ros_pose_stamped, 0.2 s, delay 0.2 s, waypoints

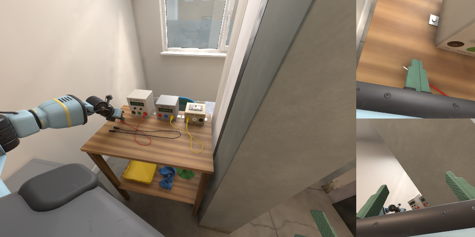R 351 -165 202, 69 55 47, 72 -56 -41, 110. L 552 636 22, 54 13 -83, 30 -95 5, 0. Base. Head 28 39. Camera 196 40 503, 69 36 -63, 47 -88 0
right_pose: {position: {x: 0.3512, y: -0.1652, z: 0.2016}, orientation: {x: -0.512, y: -0.051, z: -0.718, w: 0.468}}
right_gripper: {position: 0.1100}
left_pose: {position: {x: 0.5524, y: 0.6356, z: 0.0216}, orientation: {x: -0.945, y: -0.153, z: -0.287, w: 0.020}}
left_gripper: {position: 0.0000}
base: {forward: 0.0000, left: 0.0000, turn_left: 0.000}
head: {pan: 0.487, tilt: 0.682}

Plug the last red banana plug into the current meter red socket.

right_pose: {position: {x: 0.3524, y: -0.1641, z: 0.2012}, orientation: {x: -0.512, y: -0.051, z: -0.718, w: 0.468}}
left_pose: {position: {x: 0.5481, y: 0.6349, z: 0.0198}, orientation: {x: -0.947, y: -0.154, z: -0.282, w: 0.019}}
base: {forward: -0.0003, left: 0.0006, turn_left: 0.000}
